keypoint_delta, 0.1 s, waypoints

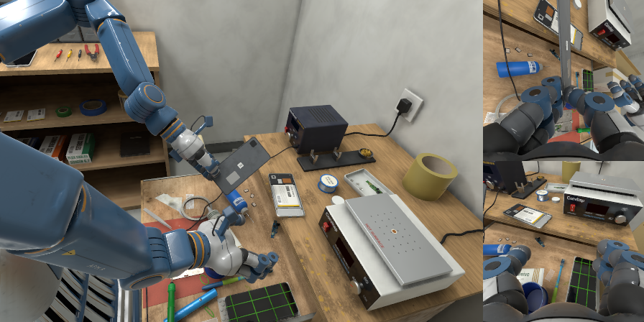R 58 482 310, 79 42 44, 49 0 -87, 85, tips 0 -55 116, 15 53 117, -16 53 117. L -34 477 505, 72 65 -25, 28 -60 -75, 0, tips 0 11 115, 15 -8 120, -15 -7 119. Camera 660, 6 66 75, 100 -8 0

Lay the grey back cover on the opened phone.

R500500500499499504502499496t500500500i500500500m500500500 L520517478524475522522479517t500492494i500507497m500506497
